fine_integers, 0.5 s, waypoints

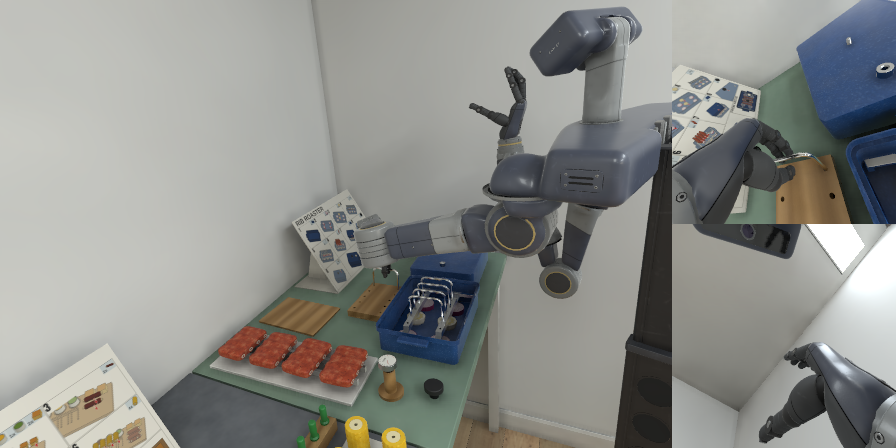R 334 -155 630, 66 13 74, -69 -27 67, 96, tips 15 -12 123, 21 106 124, 4 106 125, -13 107 122, -28 104 102. L 637 -6 79, 0 0 -100, -59 81 0, 10, tips 15 -35 125, 24 -60 125, 6 -59 125, -10 -40 66, -21 -39 60. Base. Camera -214 872 694, 73 -60 -33, -66 -74 -13
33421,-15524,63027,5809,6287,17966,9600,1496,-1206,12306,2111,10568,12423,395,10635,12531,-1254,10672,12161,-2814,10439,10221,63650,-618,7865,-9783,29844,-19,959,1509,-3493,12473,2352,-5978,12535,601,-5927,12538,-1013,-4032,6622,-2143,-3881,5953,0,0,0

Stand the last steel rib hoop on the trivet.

33433,-15538,63025,5807,6268,17996,9600,1492,-1200,12307,2112,10562,12425,393,10631,12533,-1256,10666,12164,-2815,10434,10224,63654,-616,7875,-9782,29843,-20,0,1519,-4369,12425,2354,-5195,12540,601,-5129,12538,-1014,-4023,6541,-2083,-3902,5916,-7,6,1
